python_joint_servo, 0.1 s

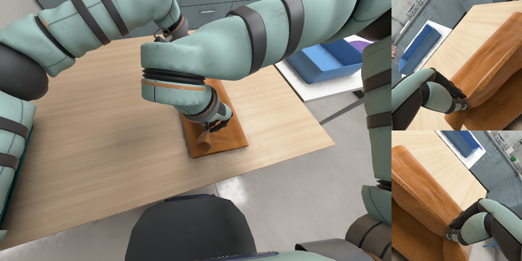R joints 125 41 -84 123 -120 134 -42, 385 -69 87, -2 13 -99, 15 -98 -13, 0, tips 14 31 105, 18 42 106, 4 42 105. L joints 105 35 -65 75 123 -84 4, 588 -38 87, -2 13 -99, -15 98 13, 0, tips 12 -30 106, 18 -42 105, 3 -41 106. Torso joints 114. Base. Head -6 46. Camera 231 -8 390, 44 -7 -90, -9 -100 3
right.servo_j([2.174, 0.722, -1.464, 2.153, -2.101, 2.339, -0.736])
right.gripper.move(0.000)
right.move_thumb(0.014, 0.031, 0.105)
right.move_index(0.018, 0.042, 0.106)
right.move_middle(0.004, 0.042, 0.105)
left.servo_j([1.824, 0.615, -1.127, 1.312, 2.144, -1.460, 0.069])
left.gripper.move(0.000)
left.move_thumb(0.012, -0.030, 0.106)
left.move_index(0.018, -0.042, 0.105)
left.move_middle(0.003, -0.041, 0.106)
torso.move(0.114)
base.move(0.000, 0.000, 0.000)
head.move(-0.100, 0.798)

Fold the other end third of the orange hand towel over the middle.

right.servo_j([2.141, 0.767, -1.477, 2.194, -2.119, 2.314, -0.719])
right.move_thumb(0.017, 0.064, 0.087)
right.move_index(0.015, 0.020, 0.094)
right.move_middle(0.004, 0.032, 0.099)
left.servo_j([1.828, 0.560, -1.140, 1.259, 2.120, -1.452, 0.063])
left.move_thumb(0.017, -0.067, 0.087)
left.move_index(0.015, -0.022, 0.094)
left.move_middle(0.004, -0.029, 0.099)
head.move(-0.098, 0.795)
